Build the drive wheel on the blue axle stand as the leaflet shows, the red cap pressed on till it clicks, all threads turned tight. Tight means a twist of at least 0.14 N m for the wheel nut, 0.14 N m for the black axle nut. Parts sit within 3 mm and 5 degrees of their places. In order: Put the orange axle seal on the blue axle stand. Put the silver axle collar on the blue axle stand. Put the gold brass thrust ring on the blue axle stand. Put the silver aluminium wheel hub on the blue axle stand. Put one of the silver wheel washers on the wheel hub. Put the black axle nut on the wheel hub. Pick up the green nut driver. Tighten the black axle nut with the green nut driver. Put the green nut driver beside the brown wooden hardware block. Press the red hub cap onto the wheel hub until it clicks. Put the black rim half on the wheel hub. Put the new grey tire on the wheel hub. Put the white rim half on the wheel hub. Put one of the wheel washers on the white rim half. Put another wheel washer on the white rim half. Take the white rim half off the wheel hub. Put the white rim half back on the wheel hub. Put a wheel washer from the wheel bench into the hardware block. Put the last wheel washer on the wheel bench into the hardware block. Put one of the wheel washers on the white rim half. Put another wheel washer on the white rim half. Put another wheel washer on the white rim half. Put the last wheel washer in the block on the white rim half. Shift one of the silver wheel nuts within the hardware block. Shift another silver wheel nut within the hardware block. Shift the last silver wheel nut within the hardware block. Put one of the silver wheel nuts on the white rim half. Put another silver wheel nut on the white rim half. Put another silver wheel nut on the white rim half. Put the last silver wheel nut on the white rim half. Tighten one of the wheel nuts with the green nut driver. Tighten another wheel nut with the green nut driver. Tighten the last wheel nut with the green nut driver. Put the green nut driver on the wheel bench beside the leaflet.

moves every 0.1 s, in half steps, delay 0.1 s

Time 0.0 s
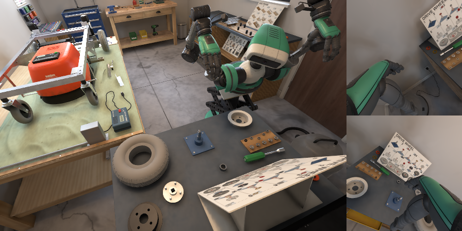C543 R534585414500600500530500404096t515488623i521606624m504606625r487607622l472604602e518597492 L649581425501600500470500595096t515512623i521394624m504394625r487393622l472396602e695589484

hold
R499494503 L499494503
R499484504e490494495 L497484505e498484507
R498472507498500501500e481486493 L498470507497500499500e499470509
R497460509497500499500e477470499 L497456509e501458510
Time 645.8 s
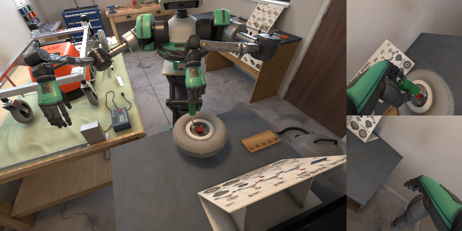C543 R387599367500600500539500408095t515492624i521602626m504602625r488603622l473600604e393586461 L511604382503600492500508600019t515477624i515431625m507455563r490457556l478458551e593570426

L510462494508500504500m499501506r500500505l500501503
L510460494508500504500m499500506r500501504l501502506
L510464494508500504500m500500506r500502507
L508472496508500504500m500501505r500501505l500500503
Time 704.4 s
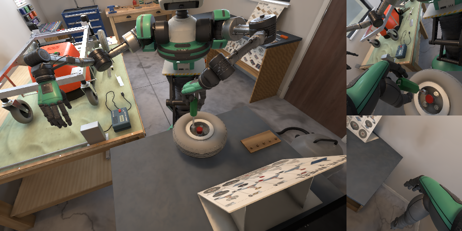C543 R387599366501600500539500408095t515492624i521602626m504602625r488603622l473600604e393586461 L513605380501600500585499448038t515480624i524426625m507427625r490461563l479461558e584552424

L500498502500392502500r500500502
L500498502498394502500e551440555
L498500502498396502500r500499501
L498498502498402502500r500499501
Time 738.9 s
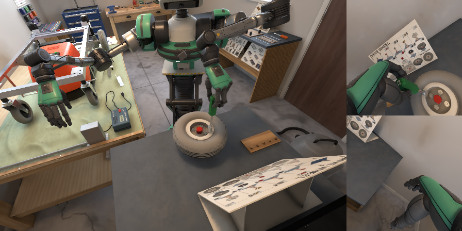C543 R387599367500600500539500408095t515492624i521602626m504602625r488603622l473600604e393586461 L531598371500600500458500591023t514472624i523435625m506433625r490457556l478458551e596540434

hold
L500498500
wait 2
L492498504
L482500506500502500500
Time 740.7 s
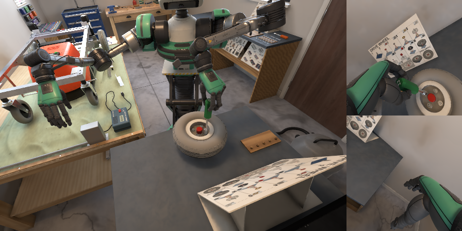C543 R387599366500600500539500408095t515492624i521602626m504602625r488603622l473600604e393586461 L527603373500600500451500587023t514472624i523435625m506433625r490457556l478458551e592542431

L498498500500520500500
L498498502500520500500
L500498502500520500500
L502500502500520500500
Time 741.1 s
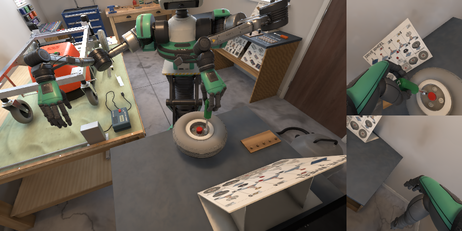C543 R387599367500600500539500408095t515492624i521602626m504602625r488603622l473600604e393586461 L527603373500600500464500593023t514472624i523435625m506433625r490457556l478458551e595542432

L502500502500518500500
L500502500498514500500
L500502500498508500500
hold
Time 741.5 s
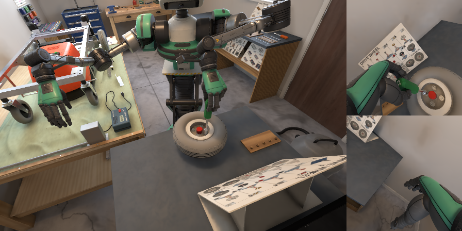C543 R387599367500600500539500408095t515492624i521602626m504602625r488603622l473600604e393586461 L527604373500600500476500597023t514472624i523435625m506433625r490457556l478458551e598543434

hold
hold
L500500500t499493498i500503499m500505498
Lt500499500i500501500m500501500
Lt500501500i500499500m500499500
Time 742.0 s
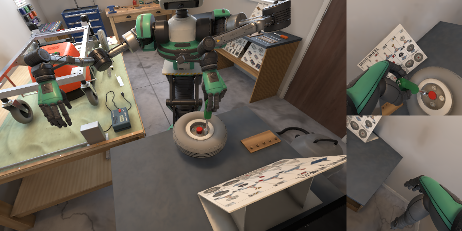C543 R387599367500600500539500408095t515492624i521602626m504602625r488603622l473600604e393586461 L527604373500600500477500597024t514473624i523435625m506433625r490457556l478458551e598544434

Lt500501500i500498500m500498500
Lt500501500i500497500m500498500
Lt500502500i500497500m500497500
Lt500506500i500495500m500495500r500501504l500501503
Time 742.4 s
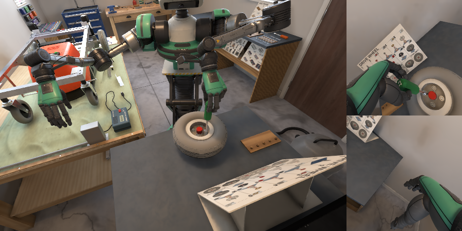C543 R387599367500600500539500408095t515492624i521602626m504602625r488603622l473600604e393586461 L527604373500600500477500597028t514475624i523432625m506431625r490457556l478458551e598544434

Li500495500
L500500500t501503500r500502507l501502506
Lt501501500m501499500l500501503
L502502502r500499503l500500503
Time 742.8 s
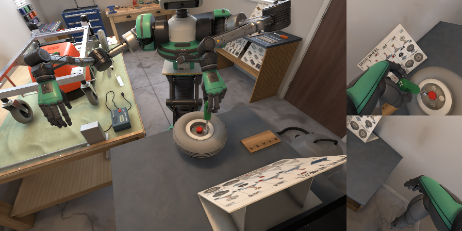C543 R387599367500600500539500408095t515492624i521602626m504602625r488603622l473600604e393586461 L527604373500600500477500597038t515480624i523427625m506426625r490459562l478460556e598544434

L504506504r500500502l500500502
L504508504r500500502
hold
Lr500501501l501500501
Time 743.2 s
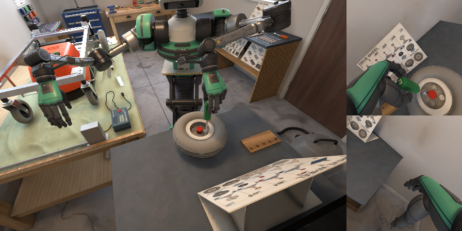C543 R387599367500600500539500408095t515492624i521602626m504602625r488603622l473600604e393586461 L528605373500600500477500597039t515480624i523427625m507426625r490459565l478460558e599544434

hold
hold
L500500500502462500500l500501501e470490484
L500500500502426502500
L498500502500408500500e422486463
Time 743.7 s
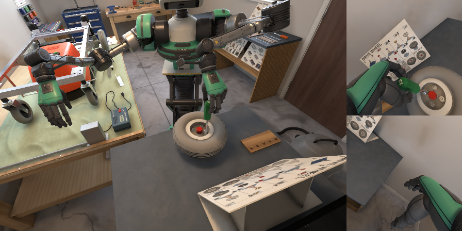C543 R388599367500600500539500408095t515492624i521602626m504602625r488603622l473600604e393586461 L528605373499600500461499592039t515480624i523427625m507426625r490460566l479461560e597544433

L498500500500406500500
L498500502502404500500e420498469
L500502502502406500500e416494475
L500502502502406500500e416484485
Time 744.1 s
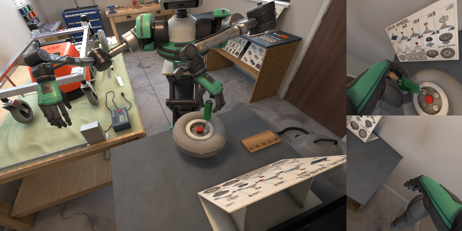C543 R387599367500600500539500408095t515492624i521602626m504602625r488603622l473600604e393586461 L528605374499600500412499547039t515480624i523427625m507426625r490460566l479461560e581542426

L500500500502406500500e418484491
L498498500500406500500e428498491
L500498500500414498500
L500500502500446500500
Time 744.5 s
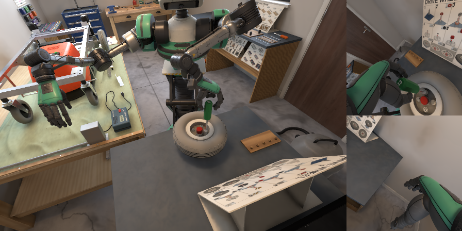C543 R387599367500600500539500408095t515492624i521602626m504602625r488603622l473600604e393586461 L527605373500600499402500482039t515480624i523427625m507426625r490460566l479461560e564540425

L502500500500478500500
hold
hold
Lt500497500i500502500m500503500
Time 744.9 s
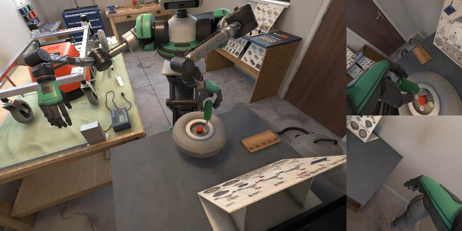C543 R387599367500600500539500408095t515492624i521602626m504602625r488603622l473600604e393586461 L528605373500600499406500465039t515480624i523427625m507426625r490460566l479461560e561543424

Lt500495500i500504500m500505500
L500500500
Lt500496500i500504500m500505500
Lt500496500i500503500m500505500
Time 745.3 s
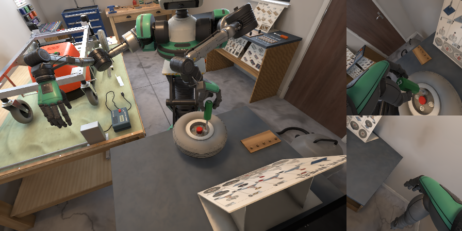C543 R387599367500600500539500408095t515492624i521602626m504602625r488603622l473600604e393586461 L527605373500600499406500466030t515476624i523430625m507431625r490460566l479461560e561543424

Lt500496500i500503500m500505500
Lt500501500i500504500m499500500
Lt500497499i500499500m500501499
Lt501491498i500501500m500504499r500500499l500499498
Lt501485497i499504499m500506498r500500497l501500497
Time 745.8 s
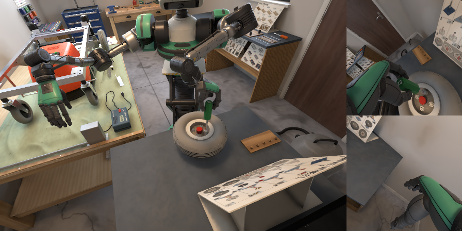C543 R387599367500600500539500408095t515492624i521602626m504602625r488603622l473600604e393586461 L527605373500600499406500466027t515475624i524432625m506433625r490460566l479461560e561543424

L500500500500502500500t501490498i499504499m500505498l501499497
L500500500500506500500t500491498i499505499m500506498r500500497l501499497
L500500502500518500500t500491498i500506499r500500497
L500498500500550500500t500490498r500500497l500500498e522476512
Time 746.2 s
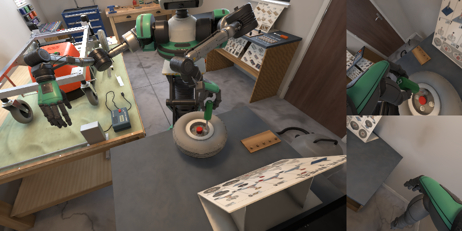C543 R387599367500600500539500408095t515492624i521602626m504602625r488603622l473600604e393586461 L528605373500600499405500469024t515472624i523432625m507434625r490460562l479460556e561543424

L500498500500586500500r500500497l500500498
L502498500500604500500t501489497l500500498
L502498502500608500500t501487497m499507498r500499497l500499498e570466529
L502498500498606500500t501486496i499506498l500499498
